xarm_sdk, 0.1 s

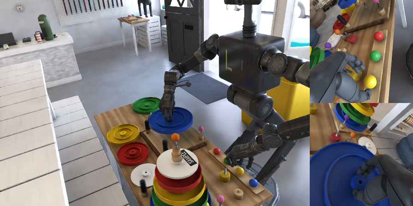R 405 -121 137, 0 0 -100, 71 71 0, 31, tips 15 24 124, 24 70 125, 6 71 125, -10 43 56, -22 42 51. L 282 288 61, 0 0 -100, -62 78 0, 47, tips 15 -16 124, 24 -77 126, 6 -78 125, -10 -40 66, -22 -39 60. Base. Camera 890 880 845, -33 -81 -48, -90 42 -10
right.set_servo_cartesian([405.2, -121.3, 137.4, -179.8, 0.2, 134.9])
right.set_gripper_position(278)
right.move_thumb(15.0, 23.6, 123.8)
right.move_index(23.9, 69.6, 125.1)
right.move_middle(6.2, 70.5, 124.9)
right.move_ring(-9.9, 42.9, 55.9)
right.move_little(-22.0, 41.9, 51.2)
left.set_servo_cartesian([281.7, 288.2, 61.2, 179.8, -0.1, -141.5])
left.set_gripper_position(416)
left.move_thumb(15.1, -15.6, 124.2)
left.move_index(23.8, -77.4, 125.8)
left.move_middle(6.0, -77.7, 125.1)
left.move_ring(-9.6, -39.9, 66.3)
left.move_little(-21.6, -39.3, 59.7)
base.move(0.0, 0.0, 0.0)

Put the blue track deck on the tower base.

right.set_servo_cartesian([399.5, -110.8, 93.6, -180.0, -0.3, 141.3])
right.set_gripper_position(147)
right.move_thumb(16.9, 43.9, 118.2)
right.move_index(22.3, 57.7, 122.1)
right.move_middle(5.9, 60.8, 121.6)
right.move_ring(-10.0, 43.1, 55.7)
right.move_little(-21.6, 42.0, 51.3)
left.set_servo_cartesian([281.6, 288.2, 61.2, 179.8, -0.1, -141.4])
left.set_gripper_position(417)
left.move_thumb(15.2, -15.7, 124.2)
left.move_index(23.4, -78.2, 125.9)
left.move_middle(5.9, -77.7, 125.0)
left.move_ring(-9.6, -40.0, 66.0)
left.move_little(-21.4, -39.3, 59.8)
base.move(-0.1, 0.1, 0.0)
